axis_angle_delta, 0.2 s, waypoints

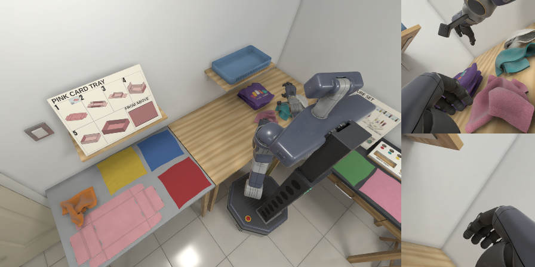R 460 -409 186, 65 -40 -64, 52 -37 76, 52, tips 15 14 125, 21 80 126, 4 80 126, -13 81 122, -27 83 109. L 296 -107 100, 30 -42 -86, -50 69 -51, 51, tips 15 -14 124, 21 -80 125, 4 -80 125, -13 -81 122, -28 -83 109. Base. Camera -188 747 1225, 49 -32 -81, -52 -85 2

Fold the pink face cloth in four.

right position: -0.7 -0.5 0.2; rotation: 0.57 0.77 -0.28 7.4; gripper: 5.2; thumb: 0.0 0.1 0.0; index: 0.0 -0.1 0.0; middle: 0.0 0.0 0.0; ring: 0.0 -0.1 0.0; little: 0.0 0.0 0.0
left position: -1.5 -0.4 -0.7; rotation: 0.81 0.57 -0.09 5.5; gripper: 5.1; thumb: 0.0 0.0 0.0; index: 0.0 0.0 0.0; middle: 0.0 0.0 0.0; ring: 0.0 0.0 0.0; little: 0.0 0.0 0.0
base: 0.0 0.0 0.0
